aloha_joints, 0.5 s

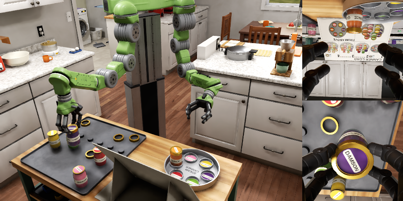R joints 61 20 47 51 106 163 103, 328 -650 220, 0 0 -100, 53 -85 0, 39, tips 19 -27 146, 18 27 146, -18 28 146, -18 -28 146. L joints -7 -18 34 81 85 -76 -139, 514 -59 158, 39 -86 -34, 91 41 0, 67, tips 19 42 146, 18 -41 147, -18 -42 146, -18 42 146. Torso joints 825. Base. Camera 1420 -846 883, -77 44 -46, 52 85 -5
[-0.117, -0.310, 0.594, 1.421, 1.481, -1.322, -2.433, 0.53, 0.019, 0.042, 0.146, 0.018, -0.041, 0.147, -0.018, -0.042, 0.146, -0.018, 0.042, 0.146, 1.070, 0.348, 0.822, 0.892, 1.854, 2.849, 1.803, 0.31, 0.019, -0.027, 0.146, 0.018, 0.027, 0.146, -0.018, 0.028, 0.146, -0.018, -0.028, 0.146, 0.825, 0.000, 0.000, 0.000]

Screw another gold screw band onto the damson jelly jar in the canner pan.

[-0.118, -0.311, 0.594, 1.422, 1.481, -1.322, -2.434, 0.54, 0.019, 0.042, 0.147, 0.018, -0.041, 0.146, -0.018, -0.041, 0.146, -0.018, 0.043, 0.146, 0.794, 0.259, 0.934, 0.874, 1.825, 2.882, 1.767, 0.19, 0.017, 0.001, 0.135, 0.021, -0.014, 0.124, -0.015, -0.014, 0.125, -0.016, 0.014, 0.126, 0.825, 0.000, 0.000, 0.000]
